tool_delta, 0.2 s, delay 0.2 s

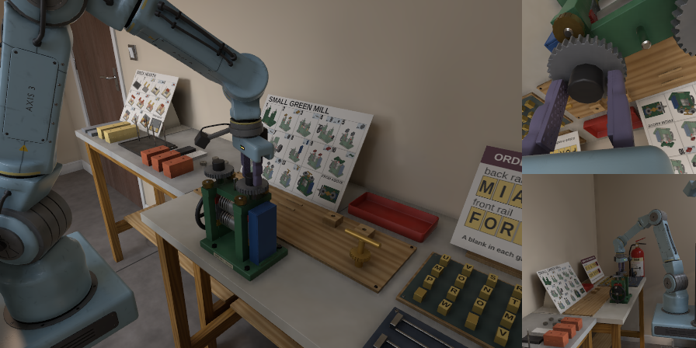R -32 302 656, 0 100 2, -50 -1 87, 38. Base. Camera 1369, 0 42 91, 100 1 0

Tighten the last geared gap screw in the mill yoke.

R513494500499499406500 B500500500
